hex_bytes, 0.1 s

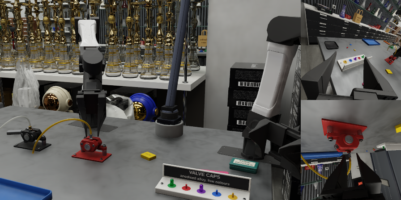R -167 287 801, 9 66 -75, 99 2 14, 30. L 254 236 604, -84 13 -53, -54 -15 82, 75. Camera 363, 0 23 97, 100 0 0

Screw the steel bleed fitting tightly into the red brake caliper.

8007EC7FF7269166F79B2800800800800800800000
